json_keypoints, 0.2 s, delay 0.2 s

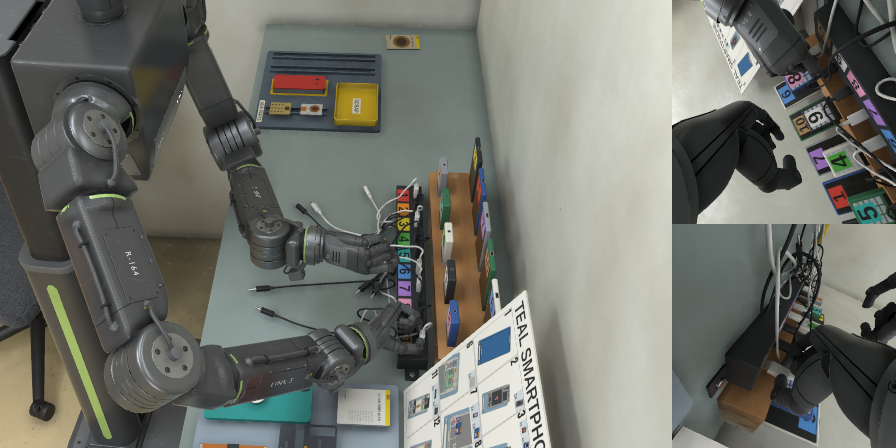R 557 -186 53, 93 8 -36, -6 100 6, 3, tips 14 28 91, 15 50 93, 5 37 53, -9 36 48, -18 35 43. L 491 -74 139, 79 60 -14, -62 77 -17, 13, tips 14 -22 90, 14 -57 91, 5 -36 62, -8 -34 56, -18 -33 50. Base. Camera 492 -991 1109, -7 70 -71, 99 11 0
{"right": {"points": [445.5, -195.2, 96.5, 557.6, -196.8, 52.2, 556.1, -174.2, 53.5], "thumb": [13.8, 28.2, 91.0], "index": [15.2, 49.7, 92.6], "middle": [5.2, 37.3, 53.1], "ring": [-8.6, 35.8, 47.6], "little": [-18.4, 34.9, 43.1]}, "left": {"points": [396.6, -146.7, 155.8, 480.9, -61.9, 136.5, 501.0, -86.9, 142.1], "thumb": [14.2, -21.6, 90.2], "index": [14.3, -57.3, 91.5], "middle": [5.5, -36.4, 62.5], "ring": [-8.5, -33.8, 55.6], "little": [-18.0, -33.2, 50.2]}, "base": [0.0, 0.0, 0.000]}

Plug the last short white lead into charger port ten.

{"right": {"points": [444.3, -194.7, 88.1, 556.3, -198.5, 43.8, 555.6, -178.5, 45.0], "thumb": [19.8, 56.7, 68.0], "index": [22.2, 22.8, 67.6], "middle": [5.2, 38.3, 53.0], "ring": [-8.4, 36.0, 47.8], "little": [-18.5, 34.9, 42.7]}, "left": {"points": [396.6, -146.5, 155.9, 480.8, -61.6, 136.5, 501.0, -86.7, 142.2], "thumb": [13.7, -21.1, 90.5], "index": [14.5, -57.6, 91.5], "middle": [5.5, -37.0, 62.4], "ring": [-8.5, -33.9, 55.9], "little": [-17.2, -33.3, 50.2]}, "base": [-0.1, -0.1, 0.000]}
